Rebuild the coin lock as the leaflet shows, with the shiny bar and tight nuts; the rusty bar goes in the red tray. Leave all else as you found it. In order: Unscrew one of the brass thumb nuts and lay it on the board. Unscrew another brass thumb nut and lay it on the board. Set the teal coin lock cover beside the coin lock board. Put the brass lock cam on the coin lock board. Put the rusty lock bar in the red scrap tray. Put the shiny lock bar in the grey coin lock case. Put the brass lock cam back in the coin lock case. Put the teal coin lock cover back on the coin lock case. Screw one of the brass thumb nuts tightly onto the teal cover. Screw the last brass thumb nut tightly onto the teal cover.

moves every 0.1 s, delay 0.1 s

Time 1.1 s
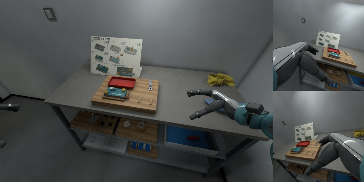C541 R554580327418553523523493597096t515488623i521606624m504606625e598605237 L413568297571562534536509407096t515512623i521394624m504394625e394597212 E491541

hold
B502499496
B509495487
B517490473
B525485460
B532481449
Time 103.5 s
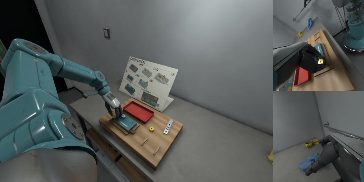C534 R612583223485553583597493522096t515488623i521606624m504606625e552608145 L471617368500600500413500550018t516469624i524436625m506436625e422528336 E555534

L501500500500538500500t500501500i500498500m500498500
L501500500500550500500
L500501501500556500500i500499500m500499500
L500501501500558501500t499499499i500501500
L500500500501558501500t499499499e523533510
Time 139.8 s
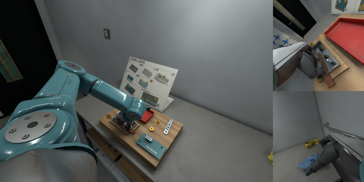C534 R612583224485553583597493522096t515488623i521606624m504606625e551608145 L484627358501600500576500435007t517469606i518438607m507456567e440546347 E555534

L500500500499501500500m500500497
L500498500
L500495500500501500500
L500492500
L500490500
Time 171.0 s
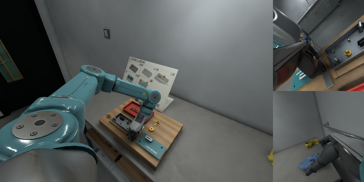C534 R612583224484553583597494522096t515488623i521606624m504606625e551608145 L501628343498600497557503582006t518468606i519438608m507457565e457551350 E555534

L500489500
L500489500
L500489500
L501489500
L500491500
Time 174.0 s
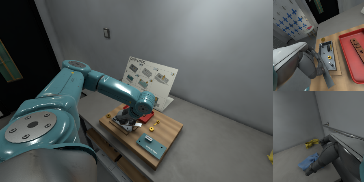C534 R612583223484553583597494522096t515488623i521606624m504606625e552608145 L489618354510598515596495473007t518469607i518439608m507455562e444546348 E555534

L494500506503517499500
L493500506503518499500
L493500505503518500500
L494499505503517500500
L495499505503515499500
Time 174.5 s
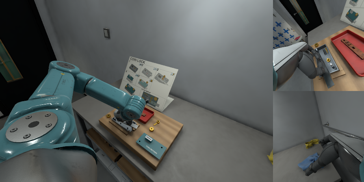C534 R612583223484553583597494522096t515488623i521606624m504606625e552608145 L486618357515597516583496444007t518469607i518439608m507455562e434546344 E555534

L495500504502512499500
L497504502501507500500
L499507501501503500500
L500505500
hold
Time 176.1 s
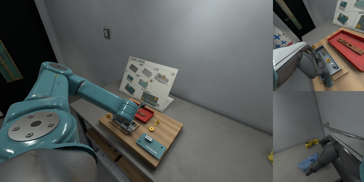C534 R612583223484553583597494522096t515488623i521606624m504606625e552608145 L484621358519596518576497435007t518469607i518439608m507455562e430546342 E555534

L499502499
L499501498
L498500498499500500500
L499500498498500501500
L499500499497500502500
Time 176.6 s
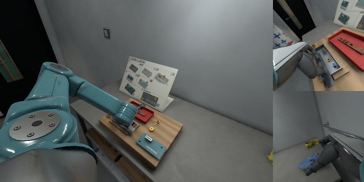C534 R612583223484553583597494522096t515488623i521606624m504606625e552608145 L484622357520596518577497436007t518469607i518439608m507455562e430546342 E555534

L500501499495501504500
L500501500494501505500
L501501501493500506500
L501501501494500505500
L501501502496500504500
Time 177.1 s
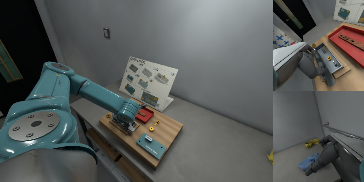C534 R612583223485553583597494522096t515488623i521606624m504606625e552608145 L483623357512599508577496436007t519469607i518439608m507455562e433546344 E555534

L502501502497500503500
L503501502497500503500
hold
L500499501499500500500
hold
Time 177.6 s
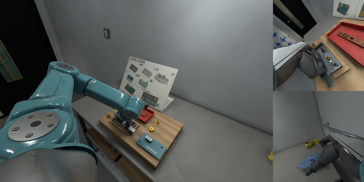C534 R612583223484553583597494522096t515488623i521606624m504606625e552608145 L484624358507600503577497436007t518469607i518439608m507455562e435546345 E555534

hold
hold
L500501500
L500502500e504496502
L500503500e504498501
L501502501i501509496
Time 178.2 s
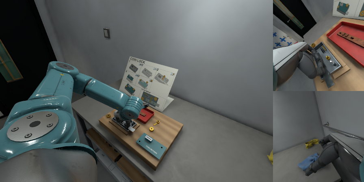C534 R612583223485553583597493522096t515488623i521606624m504606625e552608145 L484624358507600503577496436007t518469607i518439608m507455562e435545345 E555534

L500502500
hold
L499500499
hold
L499501499
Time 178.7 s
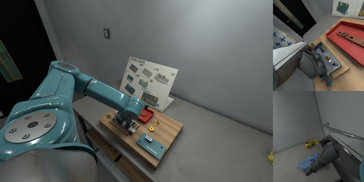C534 R612583223484553583597494522096t515488623i521606624m504606625e551608145 L484625358507600503577496436007t517468607i518438608m507455562e435546345 E555534

hold
L500501500
L500502500
L500503500
L500503500
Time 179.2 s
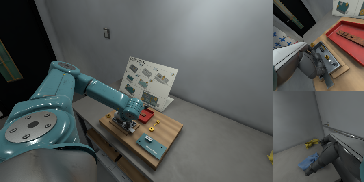C534 R612583223485553583597494522096t515488623i521606624m504606625e552608145 L484626358507600503577496436007t517468607i518438608m507455562e436546345 E555534

L500503500
L500503500
hold
L500502500
hold
hold
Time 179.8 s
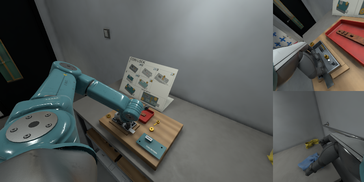C534 R612583224485553583597493522096t515488623i521606624m504606625e551608145 L484627358507600504577497436007t518469607i518439608m507455562e437546346 E555534

hold
Lt501495497i501505498
Lt500499500i500501500
Lt500501500i500499500
L500500500499500500500t500502500i500498500
L500494500499500502500t500503500i500497500
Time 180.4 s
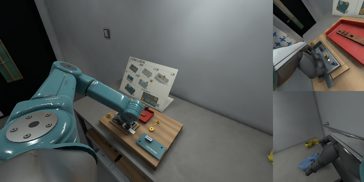C534 R612583224484553583597494522096t515488623i521606624m504606625e552608145 L484627358507600503577497436008t518470607i518438608m507455562e437546345 E555534

L500485500500500503500t499503500i499496500
L500477499500500505500t500502500i500496500m500501504
L500474499499500506500i500498500m500502507
L501477500499500505500m500501508
L500484500499500503500m500501507
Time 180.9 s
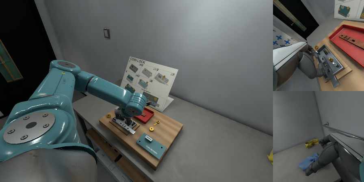C534 R612583224485553583597493522096t515488623i521606624m504606625e552608145 L484617358499600502577502436012t517472607i518434608m507457569e437545346 E555534

L500492500500500502500m499500505
hold
L500500501
Lm500500501
hold
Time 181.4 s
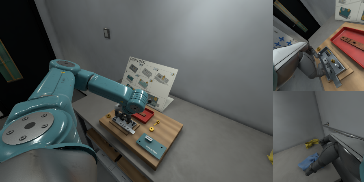C534 R612583224485553583597494522096t515488623i521606624m504606625e552608145 L484615358497600502577504436012t518473607i518434608m506457574e437544346 E555534

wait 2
Lt500502504i498496506
Lt500512513i497484514
Lt500527517i497470516
Lt499534511i500467508
Lt499527504i501479501
Lt498514499i501491498
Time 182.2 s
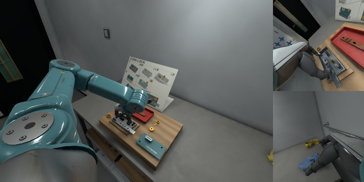C534 R612583224484553583597494522096t515488623i521606624m504606625e552608145 L484615358497600502577504436060t517503624i515399625m506457574e437544346 E555534

Lt498506499
hold
hold
hold
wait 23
L506500501500492500500t500490502i500506501
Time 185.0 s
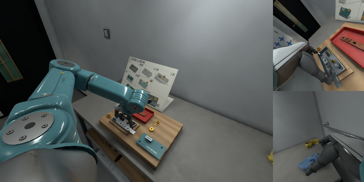C534 R612583224485553583597494522096t515488623i521606624m504606625e552608145 L484615358497600502577504436071t515512623i515397625m506457574e437544346 E555534

L512500502500482500500t500485502i500511501
L518500503500472499500t500485501i500511500
L522500504500466499500t500489500e537498510
L524500504500462500500t500491499i500507499
L525500505500460500500t500489500i500511500
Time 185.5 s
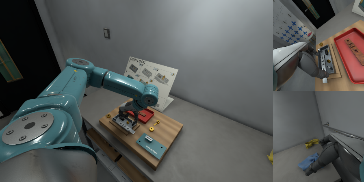C534 R612583224485553583597493522096t515488623i521606624m504606625e552608145 L493615359497600501598503482045t515494625i515411625m506457574e453544350 E555534

L525500504500460499500t500488500i500512500e533501504
L525500504500460499500t500489500i500512500e529497502
L526499505500460499500t500491500i500512500e528499501
L525500505500460499500t500492500i500505500e523503500
L525501505500460499500t500498500i500505500e519505499
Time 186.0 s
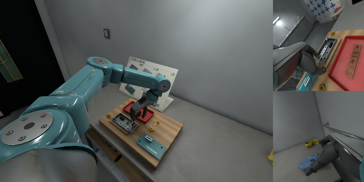C534 R612583223485553583597494522096t515488623i521606624m504606625e552608145 L506614362498600499585502553020t515478625i515429626m506457574e468545351 E555534

L525500505501460499500t500497500
L525500504501460500500t500497499i500506499
L524500504500460500500t500498500i499501500
L525500504501460499500t500499500
L525500505501460499500i500499500
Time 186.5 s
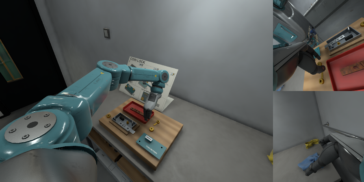C534 R612583223485553583597494522096t515488623i521606624m504606625e552608145 L520614364499600499527501596016t515475624i515432626m506457574e475548351 E555534

L525500505501460500500
L524500504501461500500
L520502503501467499500
L515506503500475499500
L508512502500486499500
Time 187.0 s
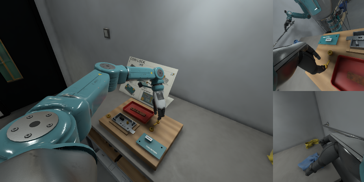C534 R612583223485553583597493522096t515488623i521606624m504606625e552608145 L531616366499600500465500594016t515475624i515432625m506457574e472549351 E555534

L503515501500494499500
L500510500
hold
hold
L500500500
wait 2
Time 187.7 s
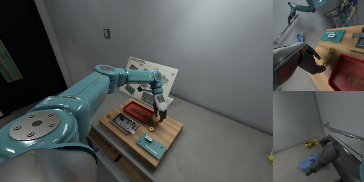C534 R612583223485553583597494522096t515488623i521606624m504606625e552608145 L532620366500600500460500592016t515475624i515432625m506457574e472551351 E555534

hold
L501506500500499500500
L501511499
L501512499500499500500
L501510500
L501508500
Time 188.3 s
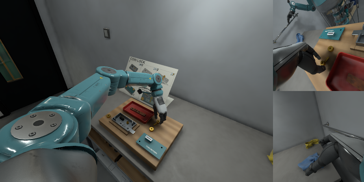C534 R612583223484553583597494522096t515488623i521606624m504606625e552608145 L532624366500600500459500591016t515475624i515432625m506457574e473553350 E555534

L500507500
hold
hold
L500500500
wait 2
Lt500495500i500504500
hold
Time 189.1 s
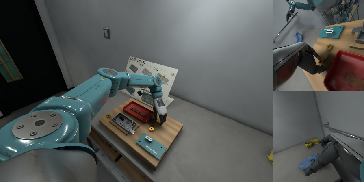C534 R612583223485553583597494522096t515488623i521606624m504606625e552608145 L532626366500600500459500591015t515474624i515432625m506457574e473554350 E555534

Lt500495500i500504500
Lt500495500i500504500
Lt500496500i500504500
Lt500495500i500504500
Lt500499500i500501500
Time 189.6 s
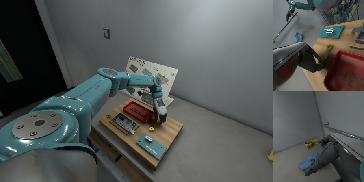C534 R612583223484553583597494522096t515488623i521606624m504606625e552608145 L532626366500600500459500591006t515468625i516438626m506457574e473554350 E555534

Lt501494498i501506498m500500499
Lt501488496i502512496m500500497
Lt501484495i502515495
Lt501485495m500500497
Lt501485495i502515495m500500497
Lm500500497
Lt502485495m500500497
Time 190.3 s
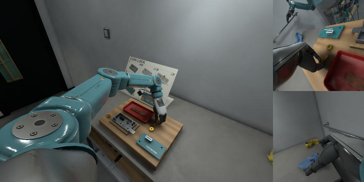C534 R612583223484553583597494522096t515488623i521606624m504606625e552608145 L532626366500600500459500591004t515466624i515439625m506456569e473554350 E555534

hold
L500498500m500500497
L500490500
L500480500m500500497
L497475500500499500500
L493474499m500499498
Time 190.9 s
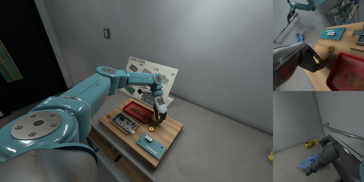C534 R612583223484553583597494522096t515488623i521606624m504606625e552608145 L532620366500600500459500591004t515466624i515439625m506456565e471551351 E555534

L479480499500498500500
L466488498500496500500
L456495498500495500500
L453499498500495500500
L451500498499495501500
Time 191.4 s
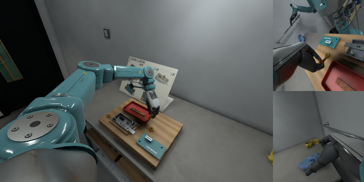C534 R612583223484553583597493522096t515488623i521606624m504606625e552608145 L517613365500600501453500588004t515466624i515439625m506455564e450547350 E555534

L451500497499495500500
L453500497499495500500
L456501498499495500500
L467505499500496501500
L480509499
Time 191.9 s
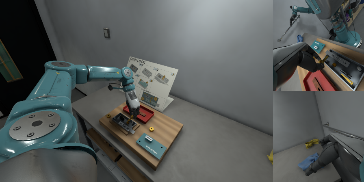C534 R612583223484553583597493522096t515488623i521606624m504606625e552608145 L493613364501600500445500584004t515466624i515439625m506455564e431544343 E555534

L491513499
L497514500499500500500
L500509500
L500503500
hold
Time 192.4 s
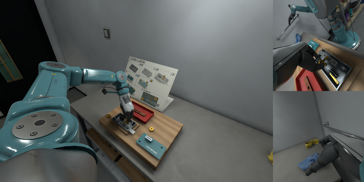C534 R612583223484553583597494522096t515488623i521606624m504606625e552608145 L489619364500600500444500583004t515466624i515439625m506455564e430545343 E555534

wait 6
L500502500500497500500
L500503500500494500500
L500504500500495500500
L500503500500497500500
L501503500
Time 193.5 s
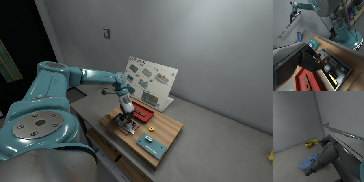C534 R612583223485553583597493522096t515488623i521606624m504606625e552608145 L489620364500600500440500580004t515466624i515439625m506455564e430545342 E555534

L500503500
hold
L500501500
hold
hold
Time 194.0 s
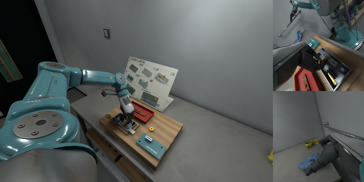C534 R612583223485553583597494522096t515488623i521606624m504606625e552608145 L489621364500600500439500579004t515466624i515439625m506455564e430545342 E555534

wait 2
L500500500500499500500
L500501500500498500500
L500502500500498500500
L500501500500501500500
L500501500500504500500
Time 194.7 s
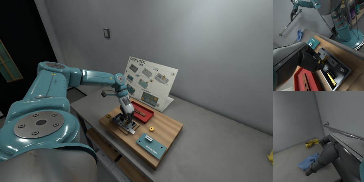C534 R612583223485553583597494522096t515488623i521606624m504606625e552608145 L489622364500600500438500578004t515466624i515439625m506455564e430545342 E555534

hold
L500502500500499500500
L500502500
L500502500
L500502500
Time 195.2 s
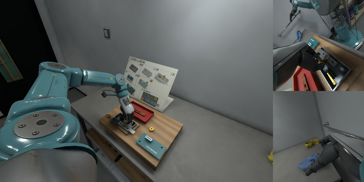C534 R612583223485553583597493522096t515488623i521606624m504606625e552608145 L489622364500600500439500579004t515466624i515439625m506455564e430545342 E555534

hold
L500501500
hold
hold
Lt501489496i502511496m500500499
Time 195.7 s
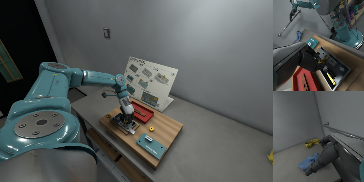C534 R612583223484553583597494522096t515488623i521606624m504606625e552608145 L489623364500600500439500579004t515466624i516439625m506455563e430545343 E555534

L500500500500499500500t500496499i500504499m500500499
Lt500501500i500499500m500500501
L500498500500500500500t500501500i500499500m500500501
L500491500t500502500i500498500
L500483500t500502500i500498500
L500480500t500506500i500495500m500500501
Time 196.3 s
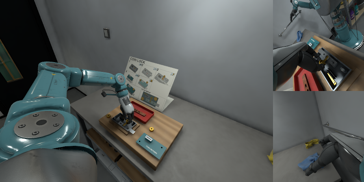C534 R612583223484553583597494522096t515488623i521606624m504606625e552608145 L489619364500600500438500579008t515469624i515436625m506455564e429545342 E555534

L500482500m500502504
L500489500m500502505
Lm500502505
Lm500499506
hold
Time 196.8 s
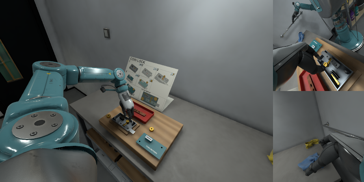C534 R612583223484553583597494522096t515488623i521606624m504606625e552608145 L489614364500600500438500579015t515474624i515432625m506458570e428544341 E555534

Lm500499504
Lt500501500i500498500
Lt500509502i501489502m499499512
Lt500522502i503477502m498489533
Lt500532499i505473500m498461547
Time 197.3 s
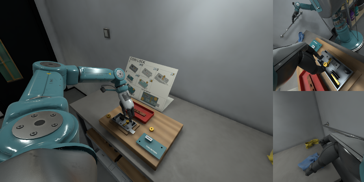C534 R612583223484553583597494522096t515488623i521606624m504606625e552608145 L489614364500600500438500579031t515484626i516420627m506456588e428544341 E555534

Lt501529497i506475497m500441538
Li506484497m502453517
Lm502471502
hold
hold
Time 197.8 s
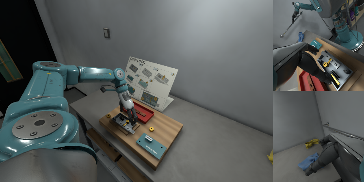C534 R612583223484553583597494522096t515488623i521606624m504606625e552608145 L489614364500600500438500579096t515512623i524394624m506395625e428544341 E555534

hold
hold
L503500497500504500500t500490501i500506501m500507500
L506500494500509500500t500485501i500511501m500512500
L509500491500513500500t500485501i500511500m500513500
L511500489500516500500t499488500i500507499m500513500
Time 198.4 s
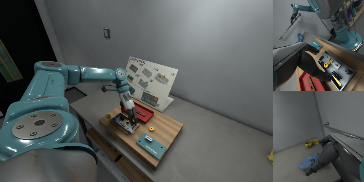C534 R612583223485553583597494522096t515488623i521606624m504606625e552608145 L491614362500600500445500584082t516501624i524404627m506403625e430544342 E555534

L513500487500518500500t499487500i500508499m500513500
L513500487500519500500t500487500i500511500m500512500
L513500487500519500500t500488500i500512500m500512500
L513500487500519500500t500490500i500512500m500512500e519499508
L513500486500518500500t500491500i500512500m500512500
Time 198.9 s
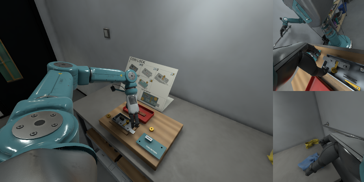C534 R612583223485553583597494522096t515488623i521606624m504606625e552608145 L497614355500600500476500597047t515483624i524419625m506422625e439546346 E555534

L513499486500518500500t500498500i500511500m500505500
L512500486500519500500t500498500i500505500m500504500
L512500487500519500500i500501500m500501500
L513500487500519500500t501493498i500502499m500504499
L513500487500519500500t500499500i500501500m501500500
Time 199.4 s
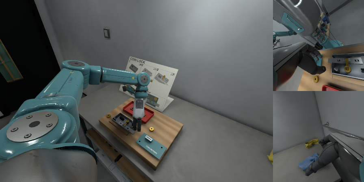C534 R612583223485553583597494522096t515488623i521606624m504606625e552608145 L504614348500600500510500600031t515477624i524430626m506431625e449546349 E555534

L513500486500519500500t500495499i500504499m500502499
L513500486500518500500t500501501i500500501m500499501
L513500487500518500500t500497500i500501500m500502500
L513500487500518500500t500502501i500499501m500499501
L512500487500518500500
